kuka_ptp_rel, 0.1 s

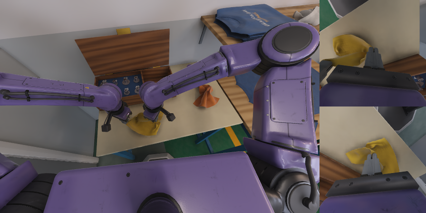R joints 119 17 64 120 -52 -75 56, 340 -3 99, 0 0 -100, -84 54 0, 3. L joints 137 40 41 136 -54 -67 65, 343 149 97, -1 0 -100, 47 88 0, 2. Torso joints 698. Base. Head -6 60. Camera 116 -7 607, 50 -5 -87, -10 -100 0

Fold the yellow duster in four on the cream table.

R: PTP_REL {A1 0.70, A2 0.64, A3 0.07, A4 0.10, A5 1.47, A6 -0.60, A7 0.11}
R: GRIP(4.9)
L: PTP_REL {A1 -0.90, A2 0.05, A3 1.77, A4 -1.27, A5 1.17, A6 -1.76, A7 -3.86}
L: GRIP(5.4)
